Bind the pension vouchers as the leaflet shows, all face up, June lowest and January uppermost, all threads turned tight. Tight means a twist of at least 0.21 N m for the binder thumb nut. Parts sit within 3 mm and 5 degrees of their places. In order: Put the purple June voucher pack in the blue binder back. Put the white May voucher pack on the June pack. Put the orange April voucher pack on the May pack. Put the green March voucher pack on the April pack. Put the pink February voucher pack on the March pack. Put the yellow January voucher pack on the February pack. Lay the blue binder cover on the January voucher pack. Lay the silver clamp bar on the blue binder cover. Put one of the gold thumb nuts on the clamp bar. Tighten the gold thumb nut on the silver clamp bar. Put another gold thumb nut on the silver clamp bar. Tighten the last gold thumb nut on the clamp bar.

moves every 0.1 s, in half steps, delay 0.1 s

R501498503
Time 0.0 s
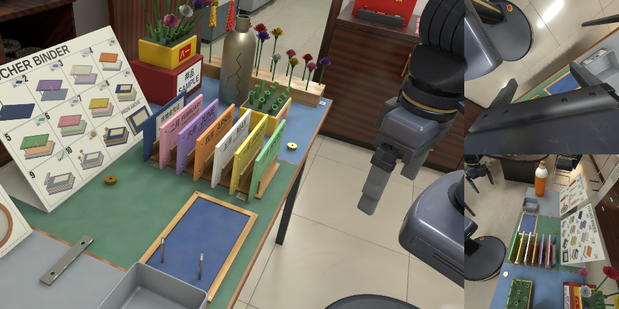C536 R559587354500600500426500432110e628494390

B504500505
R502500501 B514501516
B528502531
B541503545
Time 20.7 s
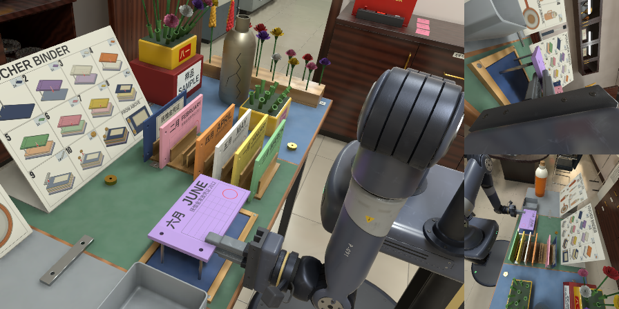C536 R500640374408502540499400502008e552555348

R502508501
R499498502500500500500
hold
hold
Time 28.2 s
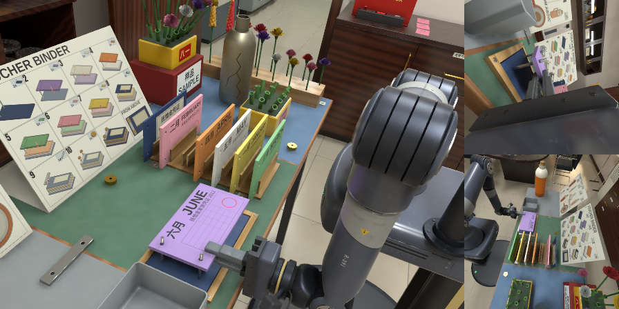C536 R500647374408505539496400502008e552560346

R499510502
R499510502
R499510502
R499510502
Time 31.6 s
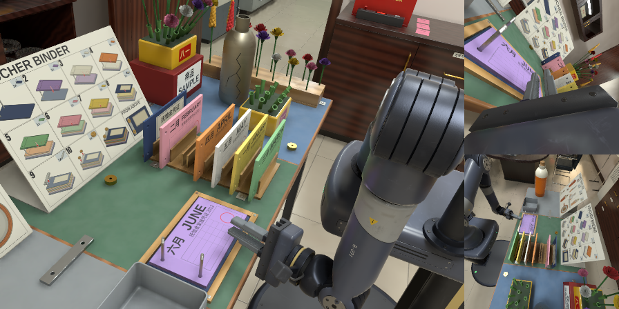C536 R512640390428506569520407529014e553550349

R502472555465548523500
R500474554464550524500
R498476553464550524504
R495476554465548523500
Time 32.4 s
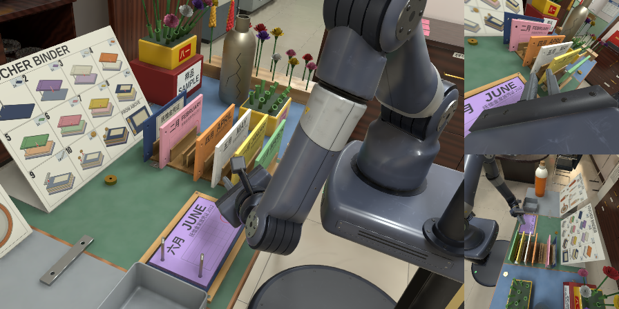C536 R510629414485538591576445535025e541525380

R491478548462546524500
R494480547462546524500
R495482543465546523504
R495482539464548524500
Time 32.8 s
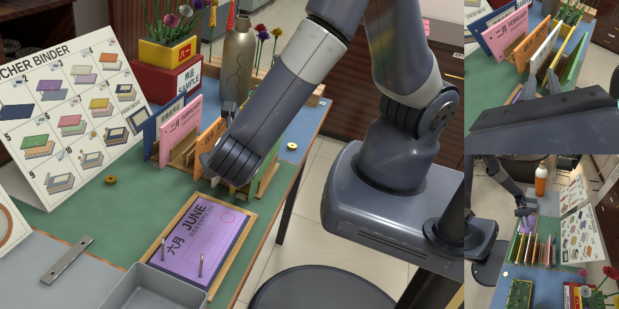C536 R508624424507562578593469517029e543514398

R494482536464548524500
R495482535464546526500
R493484534465546527500
R492488531471544525500
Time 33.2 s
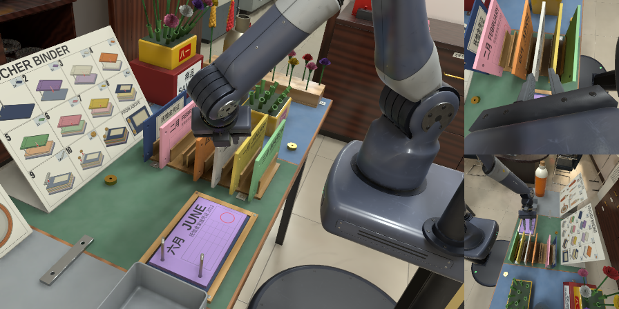C536 R506621432517583553599489487030e550506413

R491494527474538522500
R493504523480530518500
R497510518486522514500
R498506510493512506500
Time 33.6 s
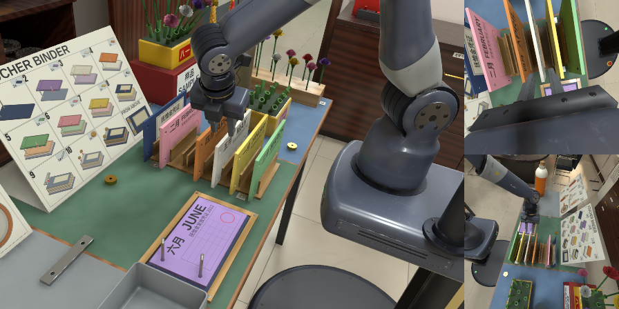C536 R504621438515593533593499462030e553504420

R501500503
hold
R502500501
hold
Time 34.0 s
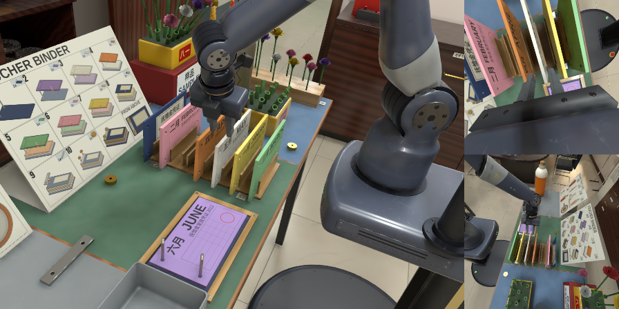C536 R504621438514594531591500459030e553504421

hold
R502526501
R502552501
R502564501
R502566501
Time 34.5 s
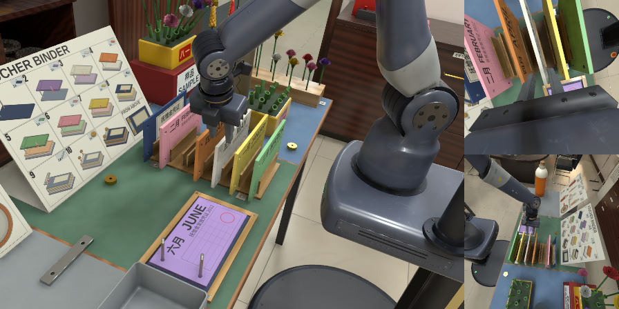C536 R504629438515594531591499459030e546508420

R502556501499498502500
R503542499
R504522501
R502506501
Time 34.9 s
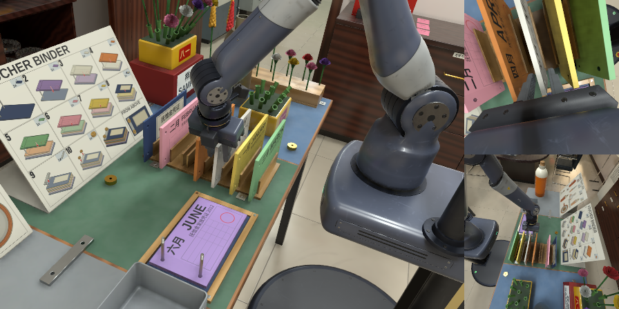C536 R504640438514594531592500460030e540513420

hold
R502498501500500500471
hold
hold
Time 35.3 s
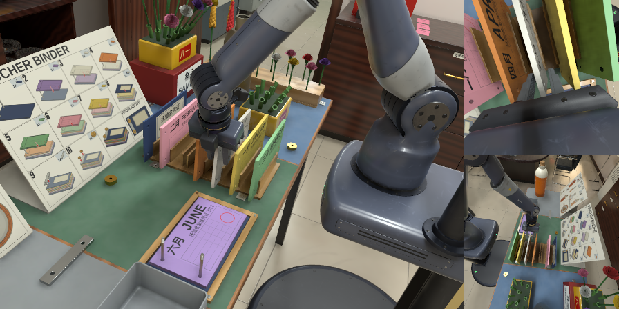C536 R504641438514594531592500460023e540513420

hold
hold
hold
hold
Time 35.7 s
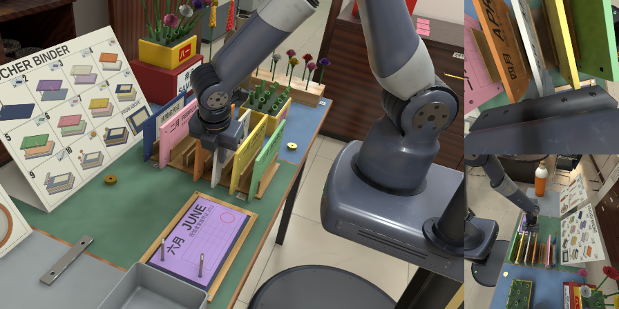C536 R504641438514594531592500460008e540513420

hold
R500464500
R502426501
R505400504500498496500
R511390504496498488500
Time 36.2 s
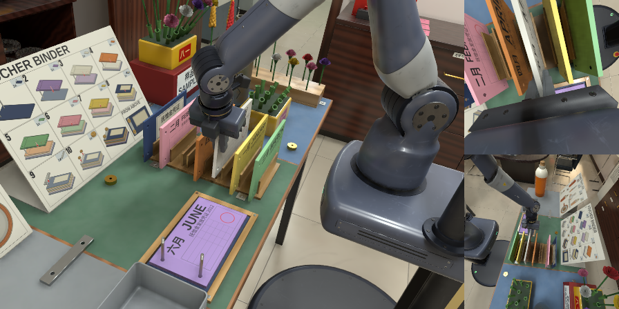C536 R504627438515594531592499460008e549506421

R523388496485496479500
R532394485473492472500
R532404468461488469500
R530416452452488470500
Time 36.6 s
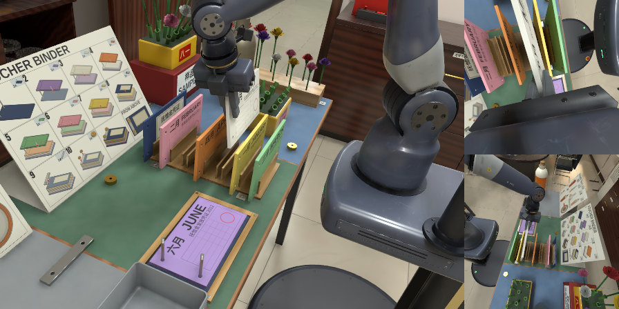C536 R510604435531594513591475468008e561500423

R525430443447486477500
R518440438443486481500
R512446438441486487500
R505452439441484491500
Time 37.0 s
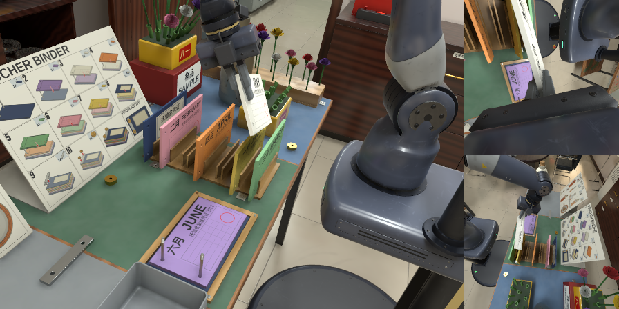C536 R514590421544587479589454494008e563499425

R499460444441484496500
R493466448441486498500
R488474454441488502500
R482484460441488507500
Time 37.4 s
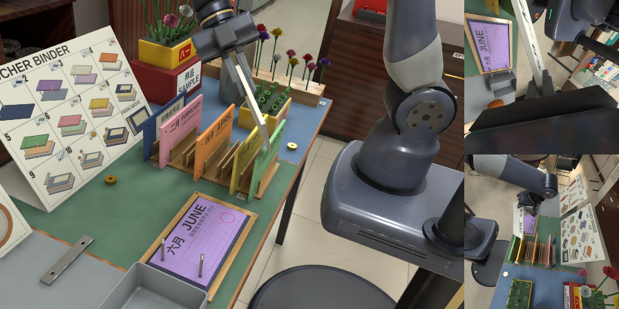C536 R512583410548570448587458524008e558502428

R474500468440490510500
R469518475441494513500
R464548483446500517500
R463574491451504519500
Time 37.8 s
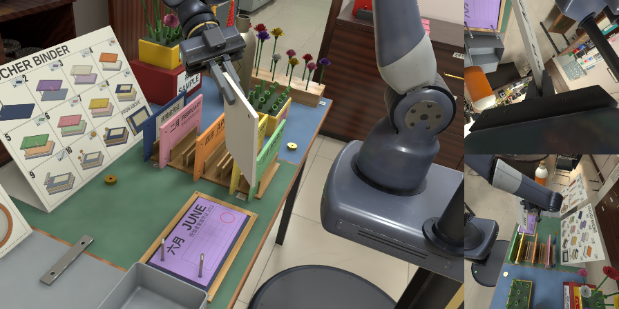C536 R505587404545547424589483543008e545509433

R470584499464506516500
R480584503477506510500
R490572503489504506500
R499554502497502503500
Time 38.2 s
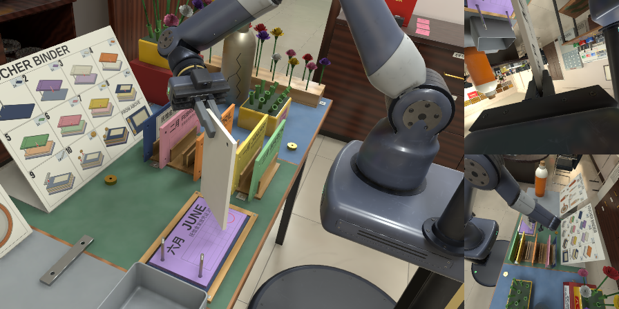C536 R500605404539534415591500541008e532522439

R504530501
hold
hold
hold
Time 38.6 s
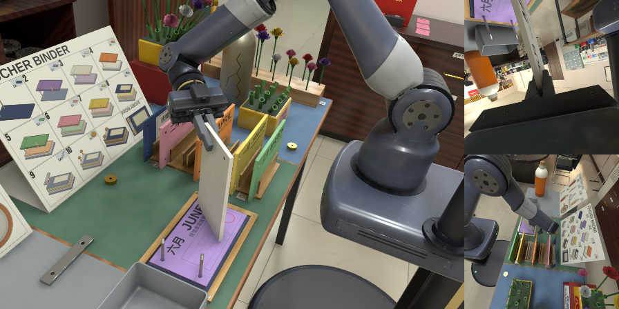C536 R500609404539535414591500541008e530524439

hold
hold
hold
R503498499
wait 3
R504500501
R504504501
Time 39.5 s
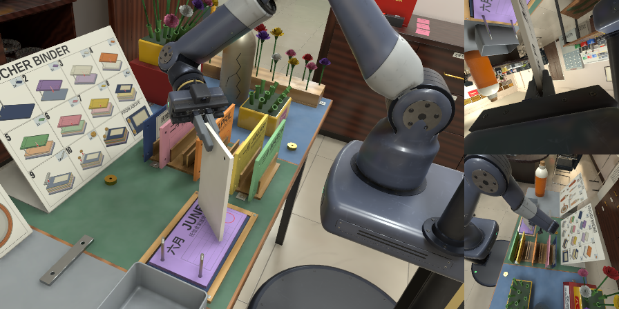C536 R500609404539535414591500541008e530524439

R502508501
R502508501
R502508501
R502508501
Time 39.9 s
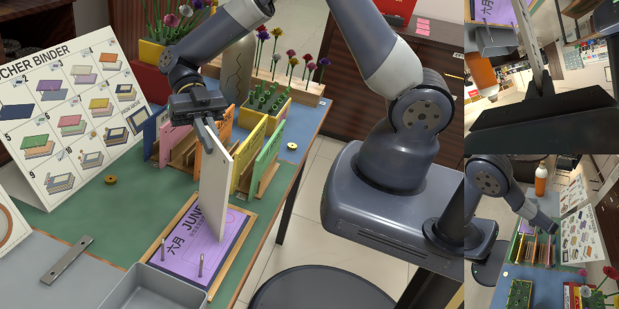C536 R500611404539535414591500541008e529525439

R502498501
hold
hold
hold
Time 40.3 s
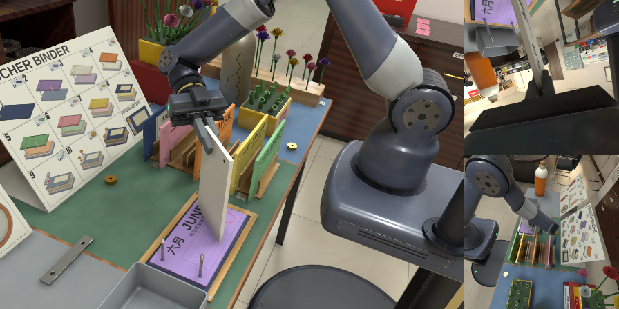C536 R500611404539535414591500541008e530525439

hold
hold
R502498501499500502518
hold
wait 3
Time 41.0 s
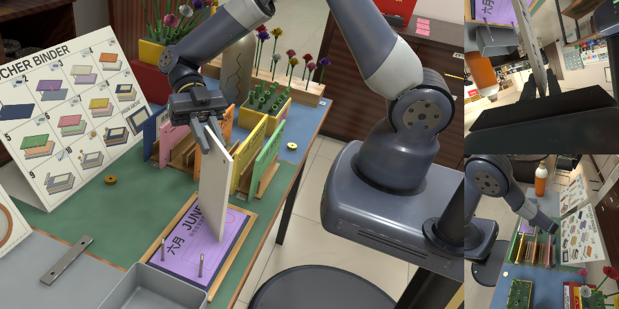C536 R500611404538535414591501541026e530525439

hold
R503500499509500504500
R503504497526500510500
R506504496540500518500
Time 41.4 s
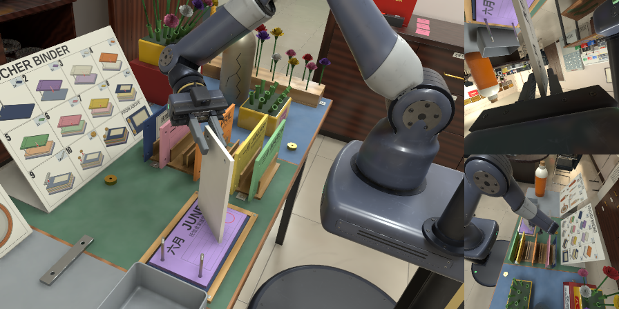C536 R500611403538540416591500541026e532522437

R506506496550500525500
R505508498556500527500
R505506498560500528500
R503506497560500526500
